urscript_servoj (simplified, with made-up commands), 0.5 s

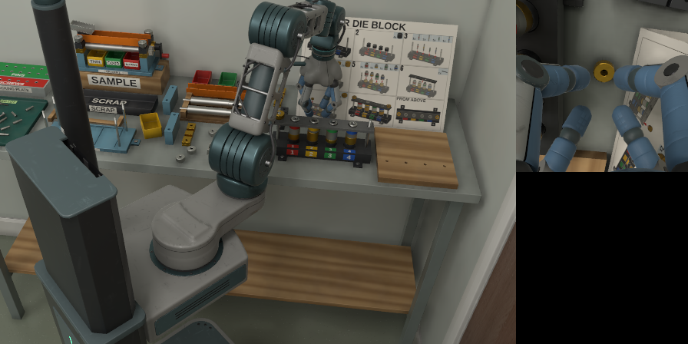R joints -5 -16 23 92 0 66 15, 610 159 84, 0 0 -100, 100 9 0, 37, tips 0 -28 157, 28 0 157, 0 28 157, -28 0 157. Torso joints 544. Base. Camera -379 -703 963, 51 56 -65, 76 -65 3
servoj([-0.0866, -0.2763, 0.4046, 1.5977, 0.0048, 1.1433, 0.2661])
rq_move(196)
set_thumb([0.000, -0.028, 0.157])
set_index([0.028, 0.000, 0.157])
set_middle([0.000, 0.028, 0.157])
set_ring([-0.028, 0.000, 0.157])
set_torso([0.544])
set_base([0.000, 0.000, 0.0000])

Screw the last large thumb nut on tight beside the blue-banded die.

servoj([-0.0822, -0.2824, 0.4263, 1.6102, 0.0078, 1.1091, 0.2235])
set_thumb([0.000, -0.027, 0.157])
set_middle([0.000, 0.027, 0.157])
set_base([0.000, 0.000, -0.0001])
